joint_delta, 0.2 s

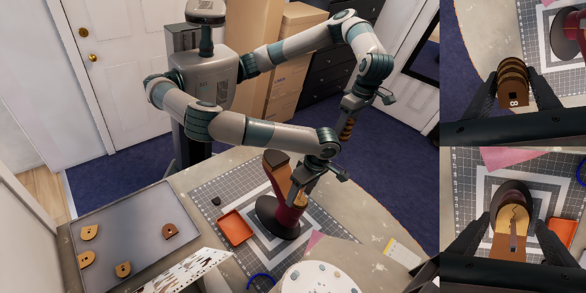R joints 108 6 -107 64 -67 84 -128, 705 8 211, -1 0 -100, 4 -100 0, 82. L joints 133 33 -124 86 -54 86 -136, 632 246 351, 0 0 -100, 4 -100 0, 54. Torso joints 570. Base. Camera 952 -505 909, -59 40 -70, 53 85 4

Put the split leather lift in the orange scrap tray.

R497502499504497496502500 L500500500500500500500490 B500500500
